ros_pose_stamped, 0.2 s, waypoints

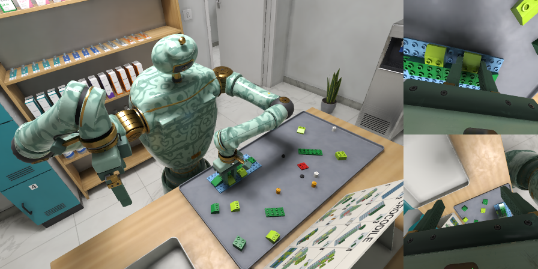R 440 -365 1152, -1 -1 -100, -96 29 0, 110. L 407 -8 831, 0 0 -100, -8 -100 0, 30. Base. Camera 855 -390 1542, -66 42 -62, 61 78 -13
right_pose: {position: {x: 0.4398, y: -0.3649, z: 1.1520}, orientation: {x: 0.595, y: -0.804, z: 0.001, w: 0.005}}
right_gripper: {position: 0.1100}
left_pose: {position: {x: 0.4069, y: -0.0079, z: 0.8306}, orientation: {x: -0.999, y: 0.042, z: 0.000, w: 0.001}}
left_gripper: {position: 0.0304}
base: {forward: 0.0000, left: 0.0000, turn_left: 0.000}

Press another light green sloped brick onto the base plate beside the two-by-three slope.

right_pose: {position: {x: 0.4401, y: -0.3648, z: 1.1519}, orientation: {x: 0.597, y: -0.803, z: 0.002, w: 0.004}}
left_pose: {position: {x: 0.4064, y: -0.0080, z: 0.8311}, orientation: {x: -0.999, y: 0.042, z: 0.001, w: 0.001}}
left_gripper: {position: 0.0374}
base: {forward: 0.0003, left: -0.0004, turn_left: 0.000}
